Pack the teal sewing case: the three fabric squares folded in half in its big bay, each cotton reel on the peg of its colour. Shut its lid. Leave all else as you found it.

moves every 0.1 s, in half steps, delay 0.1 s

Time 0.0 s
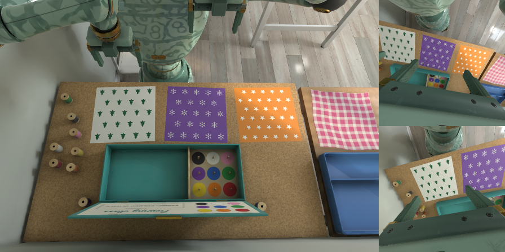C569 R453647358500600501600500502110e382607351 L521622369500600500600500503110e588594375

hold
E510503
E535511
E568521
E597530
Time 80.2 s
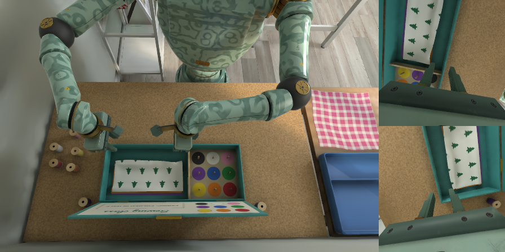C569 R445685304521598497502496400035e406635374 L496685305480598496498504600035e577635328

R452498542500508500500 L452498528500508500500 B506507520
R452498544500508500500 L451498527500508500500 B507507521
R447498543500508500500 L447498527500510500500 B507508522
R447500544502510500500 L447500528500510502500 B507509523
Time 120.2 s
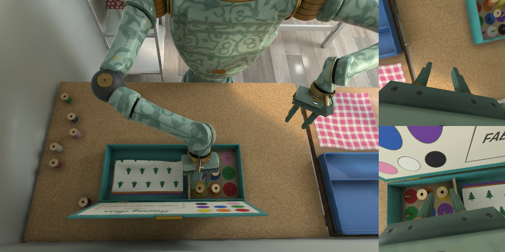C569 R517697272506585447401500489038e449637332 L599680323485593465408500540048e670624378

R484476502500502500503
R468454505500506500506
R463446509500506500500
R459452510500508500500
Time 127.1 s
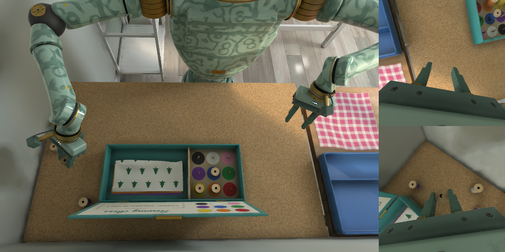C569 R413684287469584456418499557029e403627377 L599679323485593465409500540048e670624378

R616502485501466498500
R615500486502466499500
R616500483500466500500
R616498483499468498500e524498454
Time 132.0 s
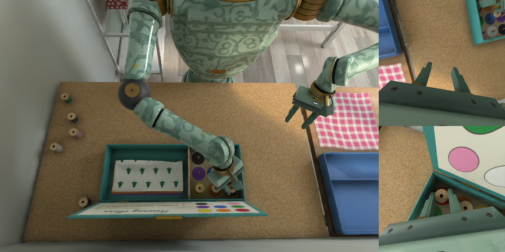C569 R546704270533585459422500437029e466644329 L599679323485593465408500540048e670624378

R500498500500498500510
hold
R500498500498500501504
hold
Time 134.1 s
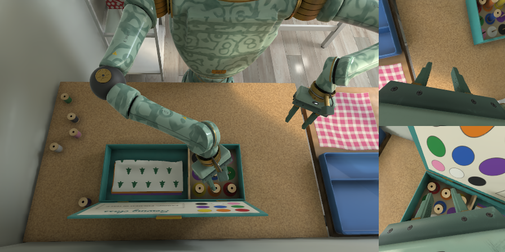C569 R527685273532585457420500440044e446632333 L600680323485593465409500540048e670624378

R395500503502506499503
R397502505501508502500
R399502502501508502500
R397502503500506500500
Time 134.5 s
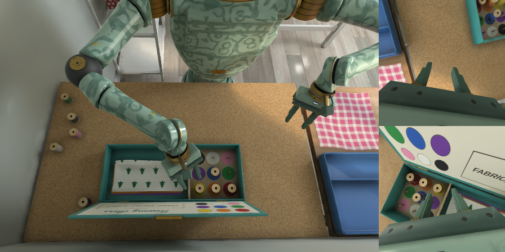C569 R504686274529585456417500444047e430631342 L599680323485593465409500540048e670624378

R397502505500506500500
R397502505500508500500
R397500503500508500500
R397500503501506502500
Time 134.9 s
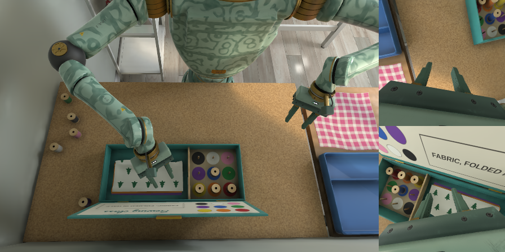C569 R482686274527585454414500449047e418631353 L599679323485593465409500540048e670624378

R397502503501506502503
R397502505502508499500
R395502503502508499500
R397500503500508500500
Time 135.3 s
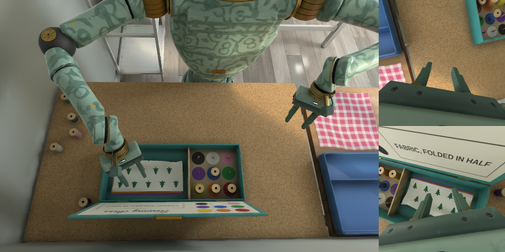C569 R459687275525585454412500453050e410630363 L599679323485593465409500540048e670624378

R396500501499508502500
R398504492501506502500
R401508483500506500500e495496506
R404510476500506500500
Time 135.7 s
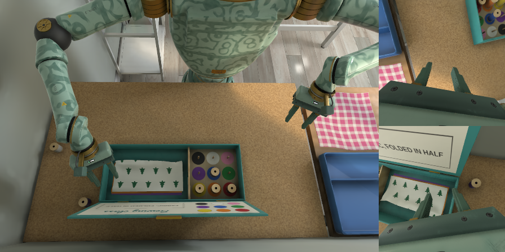C569 R437688273523585452410500457050e407630369 L599679323485593465408500540048e670624378

R405508473501506502500
R430514472
R458520468498502501500
R469522465498504501500
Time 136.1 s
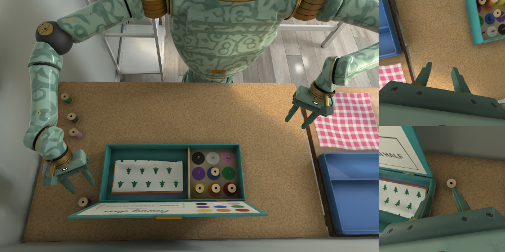C569 R422691266522585452409500459050e409632365 L599679323485593465408500540048e670624378

R472522468
R482514482
hold
hold
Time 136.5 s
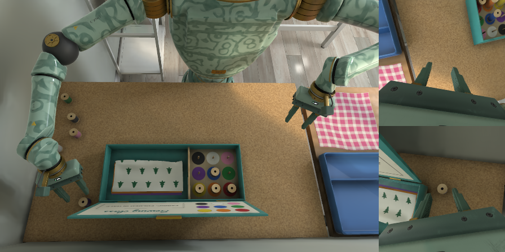C569 R418694262521585451408500461050e413634360 L599679323485593465408500540048e670624378

hold
R502514491
R504530484
R505538482
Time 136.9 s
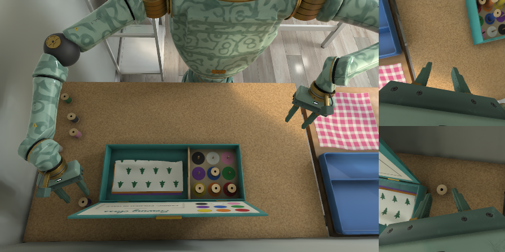C569 R418697260521585451408500461050e414636358 L599679323485593465408500540048e670624378

R506534484
R505528488
R504520493
R503518495
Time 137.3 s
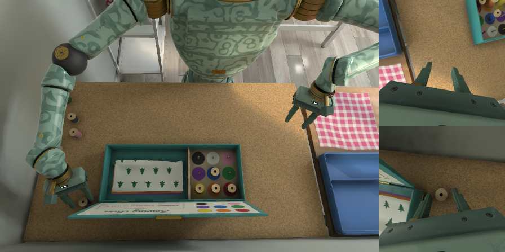C569 R419704257521585451408500461050e419639354 L599679323485593465408500540048e670624378

R503516495
hold
R500502500
hold
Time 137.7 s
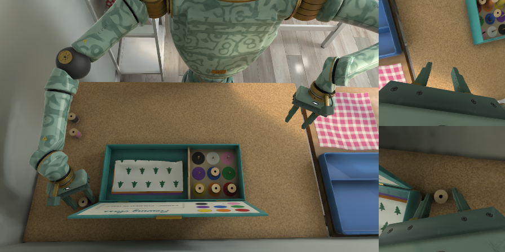C569 R419706257521585451408500461050e420641353 L599679323485593465408500540048e670624378

R500498500501500502487
R500498500
R500498500500500500500
hold
R501500502500500500486
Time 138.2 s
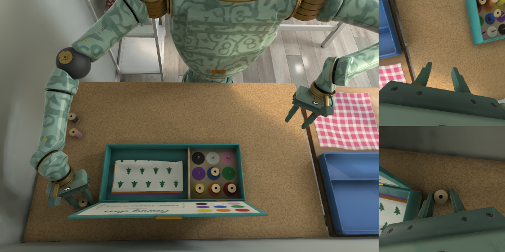C569 R419706256520585451408500461037e420641353 L599679323485593465408500540048e670624378

hold
hold
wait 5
R500490500
R500478500
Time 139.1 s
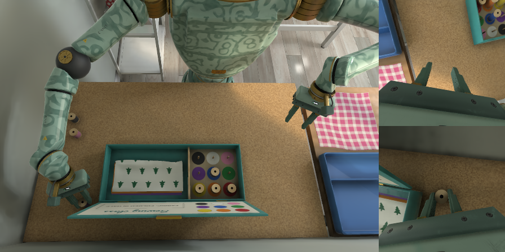C569 R419706257520585451408500461028e420640353 L599680323485593465408500540048e670624378

R500470500
R499470504
R497464511
R497456518
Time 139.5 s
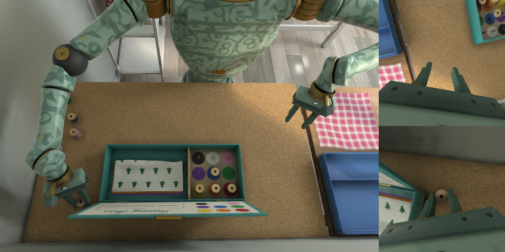C569 R419700257520585451408499461028e417637355 L599679323485593465408500540048e670624378

R496454524
R501454527
R519462538499502498500
R536470552499506498500
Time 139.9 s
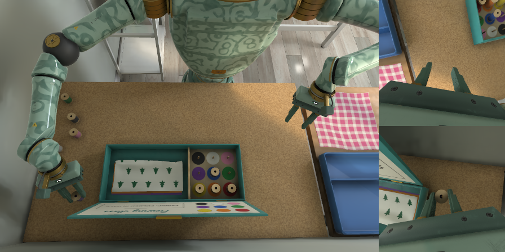C569 R419690262520585451408499461028e411632363 L599679323485593465409500540048e670624378

R544472558499506498500
R550474557501506498500
R558482544502506499500
R567492531500506500500
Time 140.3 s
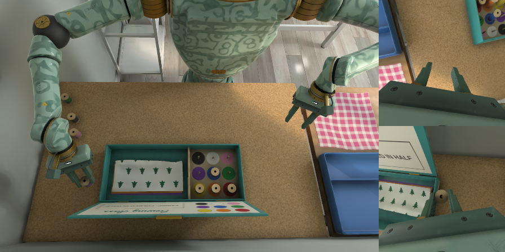C569 R429685274518585450406500466028e405629373 L599679323485593465408500540048e670624378

R574498525499506498500
R574498525501506498500e502492493
R574498525502504499500
R575496522500504500500
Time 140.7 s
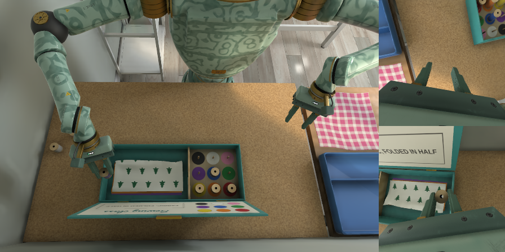C569 R444684280515585449404500471028e405627372 L599680323485593465408500540048e670624378

R581498512500506500500
R585500500500508500500
R590502495499508498500
R590500495499508498500
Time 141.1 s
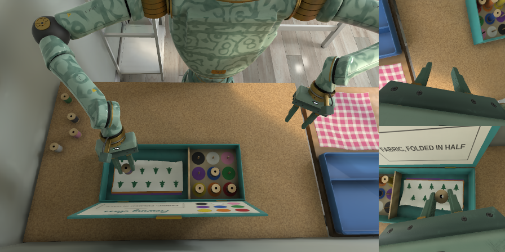C569 R462684281513585449403500476028e410629363 L599679323485593465408500540048e670624378

R590498495500508500500
R590498495500506500500
R590500495500506500500e552500441
R588500495500508500500e558496442
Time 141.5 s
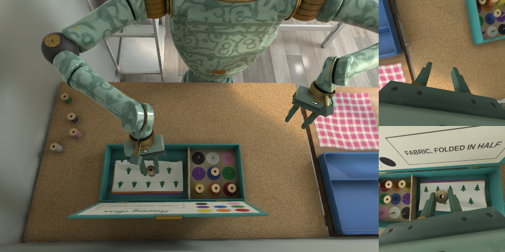C569 R482684280510585448402500481028e420630350 L599679323485593465408500540048e670624378

R588500495498508501500
R586502496498508501500
R576508505500506500500
R564512513
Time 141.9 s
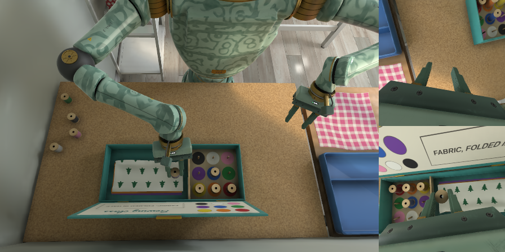C569 R501685279506585447401499487028e434630339 L599680323485593465408500540048e670624378

R557516517499502498500
R553518516499502498500
R541518513500502500500
R527520509
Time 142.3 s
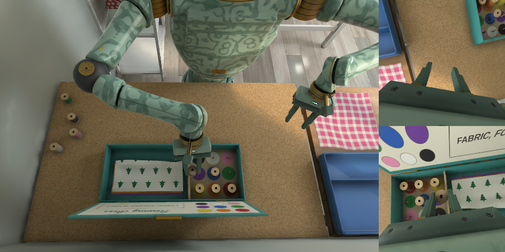C569 R513689282506585447401500489028e442633335 L599679323485593465408500540048e670624378

R521520507
R516520506
R512518505e511502495
R503518503e507496496
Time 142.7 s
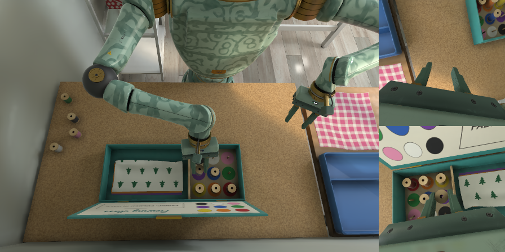C569 R517693284505585447401500490028e446635333 L599679323485593465408500540048e670624378

R501516502e503494497
R500516500e504498499
R500510500e502500499
hold
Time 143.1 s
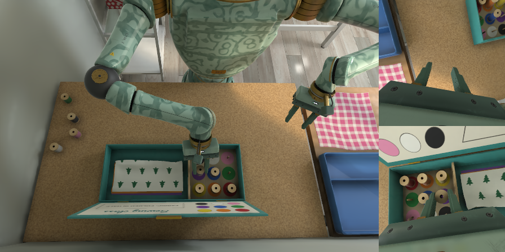C569 R517697284505585447401500490028e447634333 L599679323485593465408500540048e670624378

hold
hold
R498498501
R496500501
R498504501
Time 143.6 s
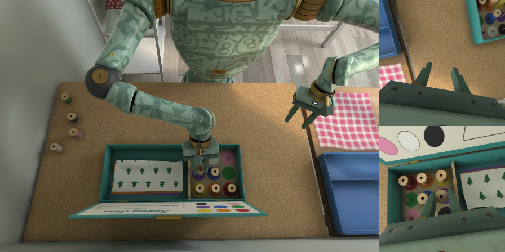C569 R517697284505585447401500490028e446634333 L599679323485593465408500540048e670624378

R498508501
R500510500
R500510500
R501510502
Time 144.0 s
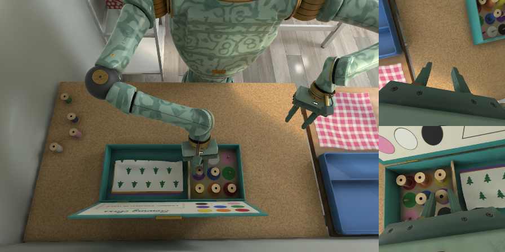C569 R517699283505585447401500490028e446636333 L599679323485593465408500540048e670624378

R501512502
R501512502
R499512502
R498510501
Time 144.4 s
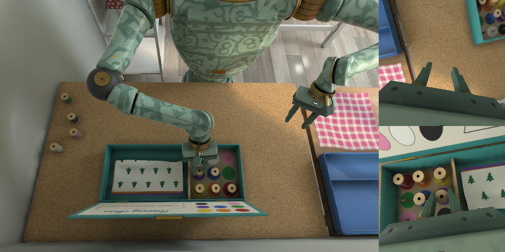C569 R517702284505585447401500490028e447637333 L599679323485593465408500540048e670624378

R498510501
hold
R501502502
hold
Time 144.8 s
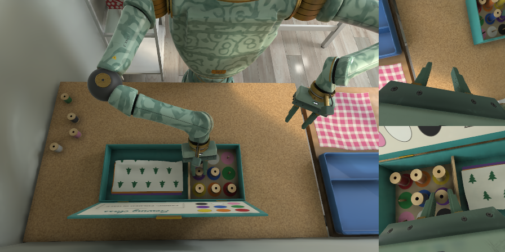C569 R517704284505585447401500490028e447638333 L599679323485593465408500540048e670624378

hold
R500500500500500500510
hold
R500498500500500500506
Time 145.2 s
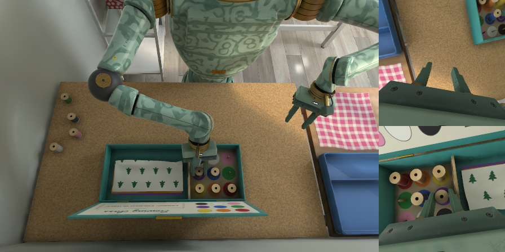C569 R517704284505585447401500490038e447638333 L599679323485593465408500540048e670624378

hold
R499496502
R500484506
R498472509
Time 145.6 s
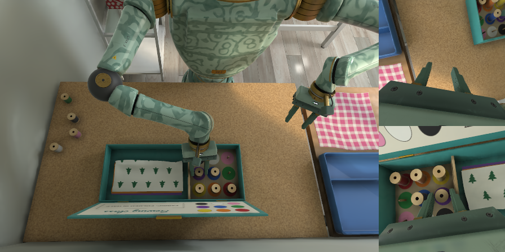C569 R517703284505585447401500490038e447637333 L599680323485593465408500540048e670624378

R499466511
R499468511
R500480508
hold
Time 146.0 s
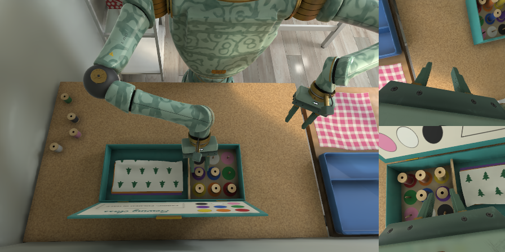C569 R517697286505585447401500489038e445634333 L599679323485593465408500540048e670624378

hold
hold
R484476509500502500503
R469454515500506500506
R464446519500506500500 L499498502
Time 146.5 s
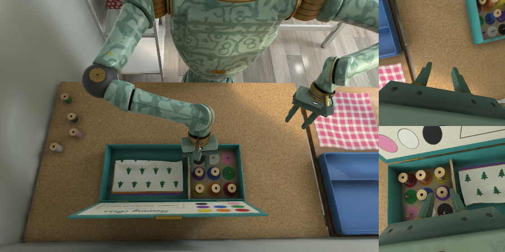C569 R514693287505585447400500491044e442631335 L599680322485593465409500540048e670624378

R457450518500508500500
R433468519500514500500
R406490519500518500500e432484545
R393500520500522500500
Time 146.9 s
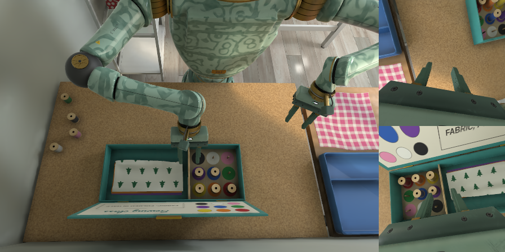C569 R502685291501585447400500499044e430626341 L599680323485593465409500540048e670624378

R392500521500522500504
R392500521502522501500
R390500521502524501500
R390500521500524500500
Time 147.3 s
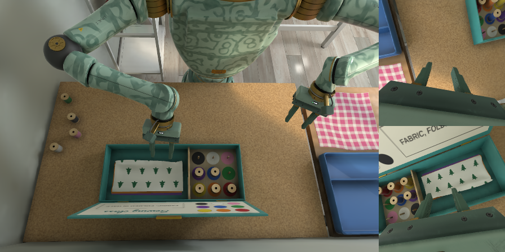C569 R478685295492585448401500515048e416626355 L599680323485593465409500540048e670624378

R392500523500522500500
R392500523501522502500
R394500522501522502500
R403500532500522500500
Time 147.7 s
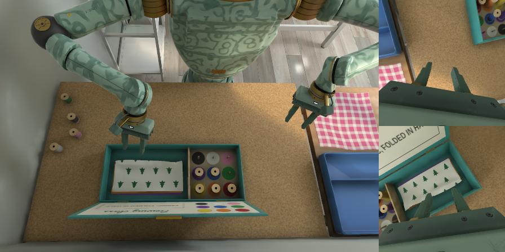C569 R454685300483585450405500532048e405626372 L599679323485593465409500540048e670624378

R414500541500520500500
R420500546501520502500
R420502546501520502500
R420502546500520500500
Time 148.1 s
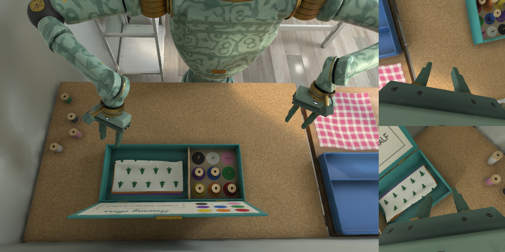C569 R436686309476585453411500546048e400626389 L599679323485593465409500540048e670624378

R420502546500520500500
R420500546501520502500
R420500546501520502500e498504571
R420502546500520500500e499506569
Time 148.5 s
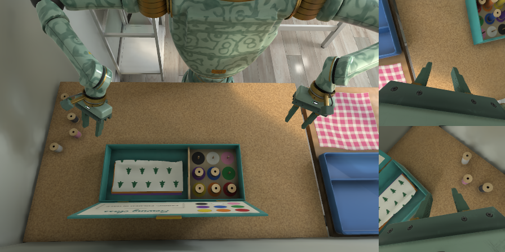C569 R418686319469585457419500559048e398626405 L599679323485593465409500540048e670624378

R422502547500520500500e503504568
R434504559500522500500e507502567
R445510570501522502500
R452510572501520502500
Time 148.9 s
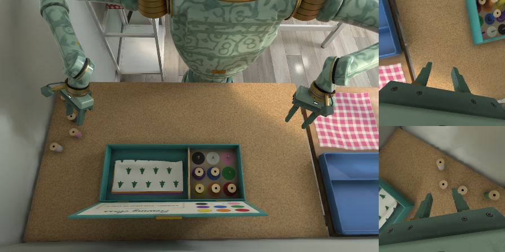C569 R402687330463585463429500571048e400626420 L599679323485593465409500540048e670624378

R453508574500520500500
R453508574500520500500
R454510572500520500500e523502560
R464514562500518500500e522506548
